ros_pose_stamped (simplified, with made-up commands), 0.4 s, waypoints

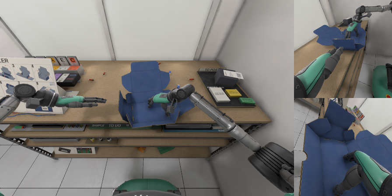R 489 -61 836, 1 2 -100, 54 84 3, 96, tips 14 -9 123, 21 104 125, 4 107 126, -12 107 121, -28 104 103. L 397 279 909, -25 -31 -92, -70 71 -5, 30, tips 56 -104 74, 27 -143 97, 4 -153 101, -18 -147 96, -40 -123 85. Base. Head 0 42. Camera 119 0 1335, 68 0 -73, 0 -100 0
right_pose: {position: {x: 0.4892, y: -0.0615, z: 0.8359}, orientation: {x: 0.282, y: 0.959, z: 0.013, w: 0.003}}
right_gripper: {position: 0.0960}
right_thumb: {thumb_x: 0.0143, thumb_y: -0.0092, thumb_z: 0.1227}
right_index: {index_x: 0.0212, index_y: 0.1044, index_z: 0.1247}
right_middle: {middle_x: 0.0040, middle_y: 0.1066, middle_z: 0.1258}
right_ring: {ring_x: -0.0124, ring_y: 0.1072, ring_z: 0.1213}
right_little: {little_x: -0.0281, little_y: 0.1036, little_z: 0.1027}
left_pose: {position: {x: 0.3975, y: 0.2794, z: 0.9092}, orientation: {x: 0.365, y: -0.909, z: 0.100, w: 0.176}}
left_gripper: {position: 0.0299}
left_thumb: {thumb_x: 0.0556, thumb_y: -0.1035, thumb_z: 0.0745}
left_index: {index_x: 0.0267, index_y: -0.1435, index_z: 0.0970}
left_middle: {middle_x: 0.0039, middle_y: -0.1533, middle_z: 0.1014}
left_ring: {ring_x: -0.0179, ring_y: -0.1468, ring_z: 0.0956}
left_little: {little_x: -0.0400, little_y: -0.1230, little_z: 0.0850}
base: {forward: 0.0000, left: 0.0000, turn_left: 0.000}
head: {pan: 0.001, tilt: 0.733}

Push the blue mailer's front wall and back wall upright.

right_pose: {position: {x: 0.4886, y: -0.0543, z: 0.8740}, orientation: {x: 0.345, y: 0.938, z: -0.007, w: -0.006}}
right_gripper: {position: 0.0959}
right_thumb: {thumb_x: 0.0153, thumb_y: -0.0117, thumb_z: 0.1229}
right_index: {index_x: 0.0212, index_y: 0.1060, index_z: 0.1245}
right_middle: {middle_x: 0.0033, middle_y: 0.1052, middle_z: 0.1257}
right_ring: {ring_x: -0.0125, ring_y: 0.1075, ring_z: 0.1213}
right_little: {little_x: -0.0283, little_y: 0.1052, little_z: 0.1022}
left_pose: {position: {x: 0.4398, y: 0.2604, z: 0.8975}, orientation: {x: 0.441, y: -0.851, z: 0.150, w: 0.243}}
left_gripper: {position: 0.0303}
left_thumb: {thumb_x: 0.0559, thumb_y: -0.1034, thumb_z: 0.0745}
left_index: {index_x: 0.0267, index_y: -0.1434, index_z: 0.0971}
left_middle: {middle_x: 0.0038, middle_y: -0.1538, middle_z: 0.1009}
left_ring: {ring_x: -0.0175, ring_y: -0.1465, ring_z: 0.0960}
left_little: {little_x: -0.0400, little_y: -0.1228, little_z: 0.0848}
